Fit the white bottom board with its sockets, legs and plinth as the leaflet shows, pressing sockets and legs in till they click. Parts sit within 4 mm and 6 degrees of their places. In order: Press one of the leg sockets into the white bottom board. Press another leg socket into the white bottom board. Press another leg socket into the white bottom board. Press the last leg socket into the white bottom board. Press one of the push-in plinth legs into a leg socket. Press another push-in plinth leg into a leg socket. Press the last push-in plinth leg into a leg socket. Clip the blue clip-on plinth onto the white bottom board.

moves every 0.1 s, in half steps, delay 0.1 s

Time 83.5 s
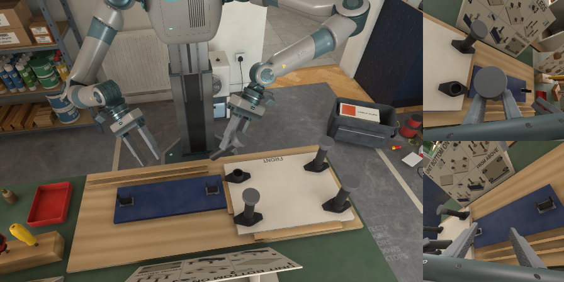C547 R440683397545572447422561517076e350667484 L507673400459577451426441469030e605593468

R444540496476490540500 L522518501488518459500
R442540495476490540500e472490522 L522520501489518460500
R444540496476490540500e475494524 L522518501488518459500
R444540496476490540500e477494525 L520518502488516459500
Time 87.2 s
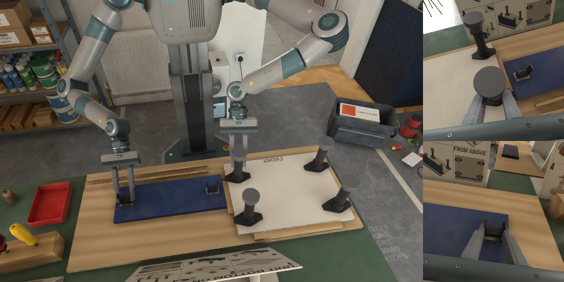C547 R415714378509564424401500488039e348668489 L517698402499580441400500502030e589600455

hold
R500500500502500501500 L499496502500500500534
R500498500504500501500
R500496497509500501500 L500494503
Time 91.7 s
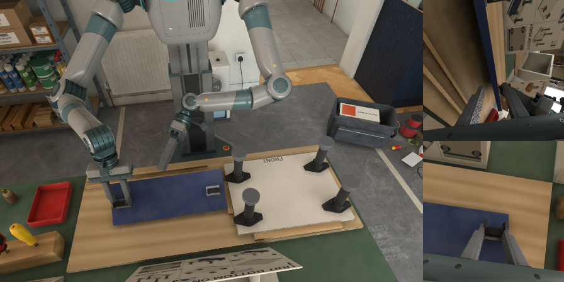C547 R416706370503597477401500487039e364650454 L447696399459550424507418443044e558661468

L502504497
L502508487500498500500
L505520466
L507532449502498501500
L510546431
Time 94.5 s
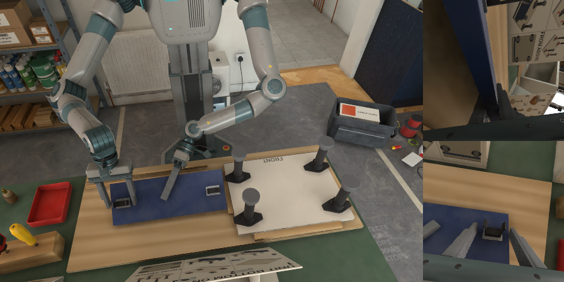C547 R416705370503597477401500487076e364650453 L450711378460550423508418443016e552660465

R499450514 L501498506
R492428524497502500500 L499488514
R483418537493504500500 L498472530503500500500
R474420550486506499500 L499452553507500500500
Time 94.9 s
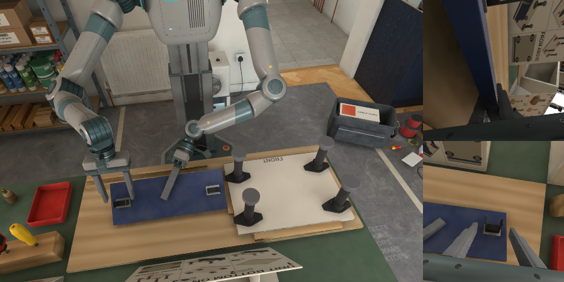C547 R414695373503597476401500488076e359647454 L450710379460551424508419442016e553660466

R462430559478510499500e432496550 L504434577514500501500
R456440564476512500500 L510426599525500503500
R455446566474512498500 L517422613534502505500
R453448565473512500500 L523424622540502506500e553450481
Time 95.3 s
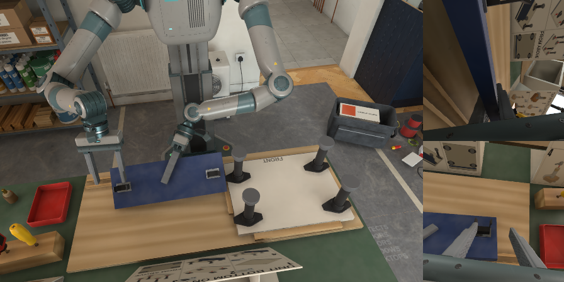C547 R407684383501593462400499494076e347646463 L451699394460560431509428432016e560655464

R453448565471512499500 L524426628544502507500e548450481
R454450563474512498500 L527430626544500507500e546452484
R458452558477512498500 L534434621543502506500e547454490
R468462548481510499500 L554450603538502505500e562458503
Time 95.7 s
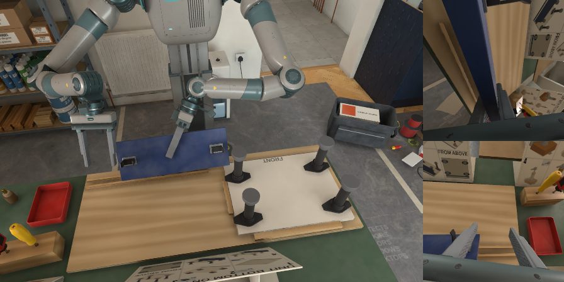C547 R400676392499586449400499501076e337644473 L455689413458573446511446417016e566650462

R479474532487506501500 L581470576533502506500e584462521
R490486517 L607492550526500504500e608464538
L628506531522500504500e621462555
L638514521520498502500e625458566
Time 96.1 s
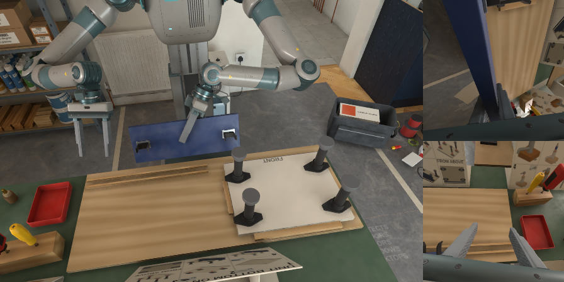C547 R396671397497582443400500504076e331642479 L468685425455581462512463408016e579643464

L643518517518498503500e625452576
L643518517518498503500
L644520515518498503500
L644520515519498501500
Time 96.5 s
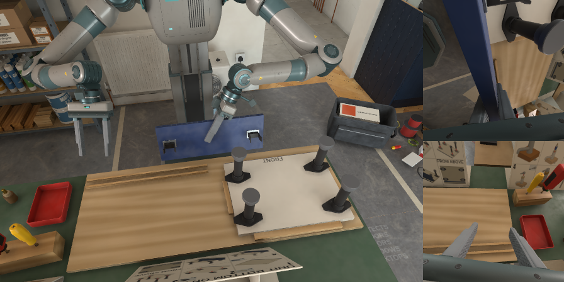C547 R396671397497582443400499504076e331642480 L492689428453584471512474404016e600636477

L643518514517498500500
L642518516517498500500
L642518516519498501500
L642520516519498501500
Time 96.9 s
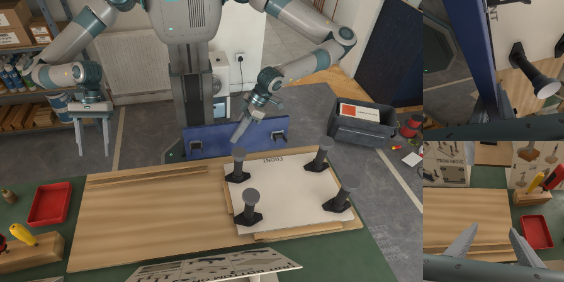C547 R397671397497582443400499504076e331642479 L516692430452586481513485402016e615628491

L640520515519498501500
L632518516517498500500
L617514513514500501500
L589510510510500500500
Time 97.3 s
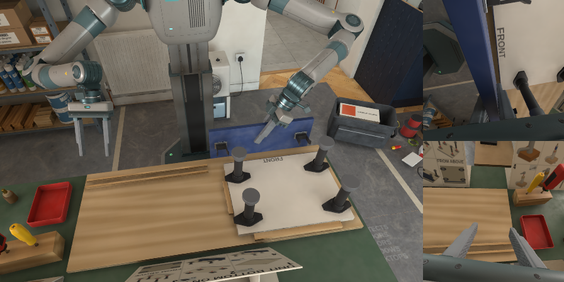C547 R397671397497582443400499504076e331642479 L539696432451586490513496401016e624622503

L557506507
L529502504504498498500
L512500504
hold
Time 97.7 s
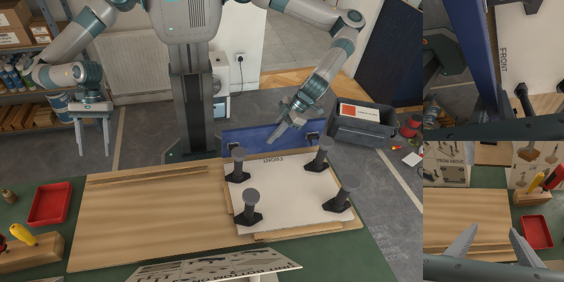C547 R397671397497582443400499504076e331642479 L548697433451587494513500401016e626620507

hold
hold
L501498496
L501502488e497496488
L503504475
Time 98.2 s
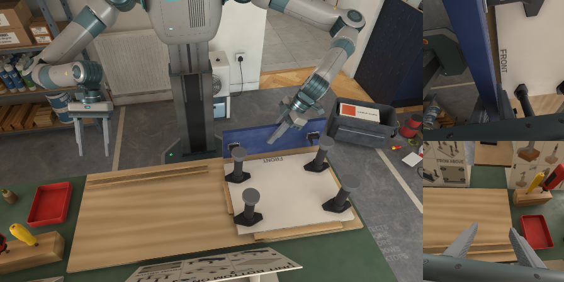C547 R397671397497582443400499504076e331642479 L549698433451587494513501401016e626620507

L506508465497502500500
L505508462
L504506464
L505502469
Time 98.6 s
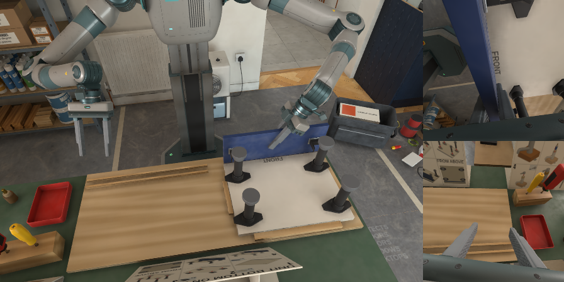C547 R397671397497582443400499504076e331642479 L549699427450587494512500401016e624621503

L505500472
L503498475
L504498478
L502500480
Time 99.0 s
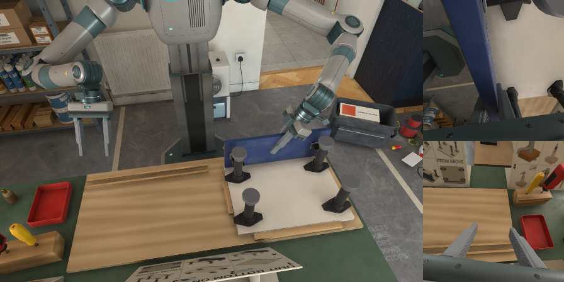C547 R397671397497582443400499504076e331642479 L550700422450587493513500401016e622622500

L503500485
L501502491
L501502496
L501504498
